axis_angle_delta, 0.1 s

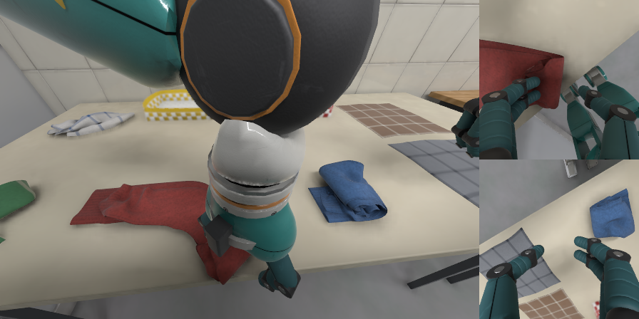R 367 -355 927, 0 -1 -100, 33 94 -1, 45, tips 0 -31 146, 12 30 147, -12 30 147. L 278 -5 809, 2 2 -100, -66 -75 -3, 57, tips 0 38 146, 12 -36 146, -12 -36 146. Base. Head 0 40. Camera 193 0 1050, 77 0 -64, 0 -100 0

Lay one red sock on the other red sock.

right gripper: 4.5; thumb: 0.0 0.0 0.0; index: 0.0 0.0 0.0; middle: 0.0 0.0 0.0
left position: 0.0 0.0 -0.2; gripper: 5.8; thumb: 0.0 0.0 0.0; index: 0.0 0.0 0.0; middle: 0.0 0.0 0.0
base: 0.0 0.0 0.0
head: -0.1 0.0
